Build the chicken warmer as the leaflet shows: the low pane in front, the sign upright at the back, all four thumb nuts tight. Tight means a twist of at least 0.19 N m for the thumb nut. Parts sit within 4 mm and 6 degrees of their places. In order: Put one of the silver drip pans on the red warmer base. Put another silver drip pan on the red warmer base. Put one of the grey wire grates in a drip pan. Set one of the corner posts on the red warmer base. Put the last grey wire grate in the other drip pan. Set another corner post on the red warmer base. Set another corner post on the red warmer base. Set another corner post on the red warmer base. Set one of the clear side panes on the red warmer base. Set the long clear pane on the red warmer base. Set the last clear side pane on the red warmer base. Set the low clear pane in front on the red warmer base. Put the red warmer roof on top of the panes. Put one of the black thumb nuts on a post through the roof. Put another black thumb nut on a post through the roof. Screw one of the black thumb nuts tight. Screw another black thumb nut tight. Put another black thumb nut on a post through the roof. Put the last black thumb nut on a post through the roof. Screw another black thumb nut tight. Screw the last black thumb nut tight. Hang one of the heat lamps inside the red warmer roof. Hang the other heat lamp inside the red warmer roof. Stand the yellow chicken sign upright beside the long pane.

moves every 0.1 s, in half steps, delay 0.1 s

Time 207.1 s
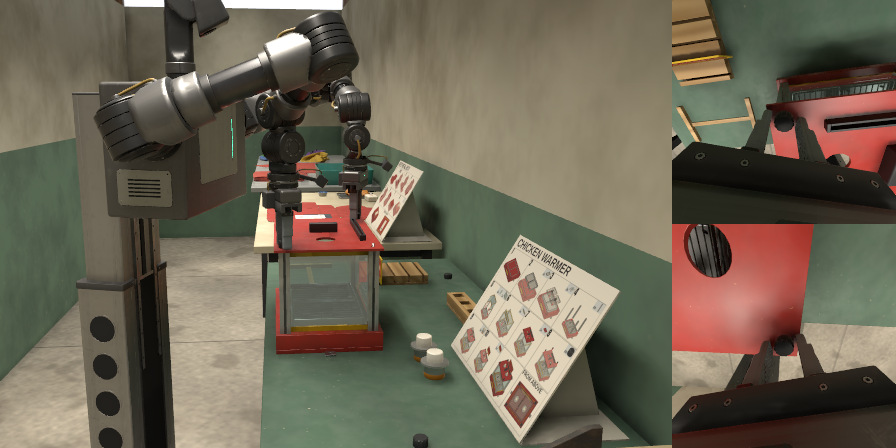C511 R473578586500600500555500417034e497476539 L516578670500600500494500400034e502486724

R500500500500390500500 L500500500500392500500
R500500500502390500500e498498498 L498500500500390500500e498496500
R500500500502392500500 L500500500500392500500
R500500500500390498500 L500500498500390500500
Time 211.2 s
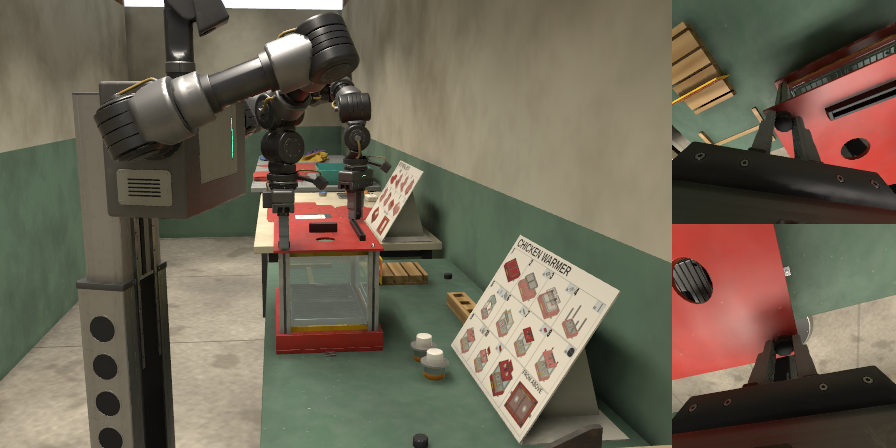C511 R473578586500600500486500401025e497475540 L516578670500600500430500429025e502486725

R500500500502610500500 L500500502500610498500
R500500500502610500500e498496500 L500500500500610498500e498498498
R500500500500612500500 L500500500500612500500
R500500500500610500500 L500500500500610500500
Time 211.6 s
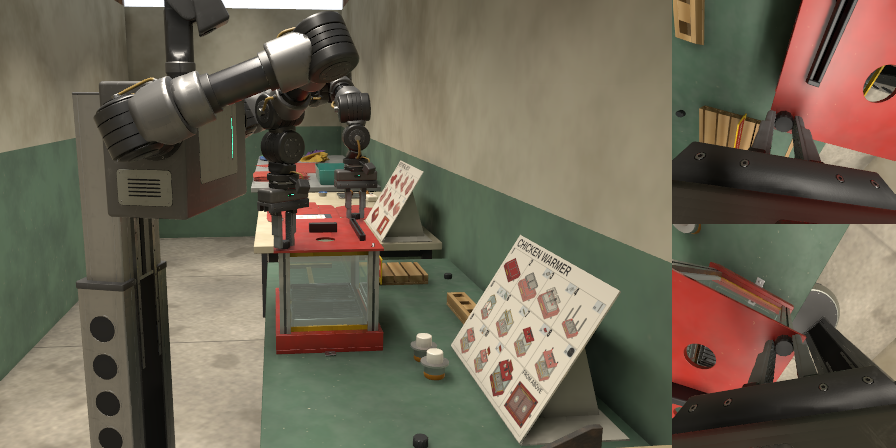C511 R473578586500600500418500443025e497475540 L516578670500600500400500504025e502486725

R500500500500610500500 L500500500500610498500
R500500500500610500500e498496502 L500500500500610500500e500498500
R500500500500610500500 L500500500500610500500
R500500500500604500510 L500500500500604500510
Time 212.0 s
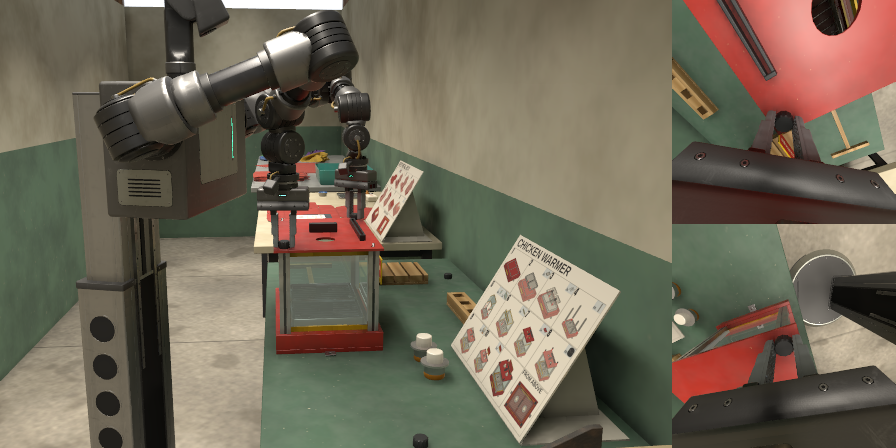C511 R473578586500600500402500521025e496475540 L516578670500600500434500575025e502487725

R500500500500566500500 L500500500500566500500
R500500500500524500500 L500500500500524500500
hold
R498500500500492500500 L500498500500492500500
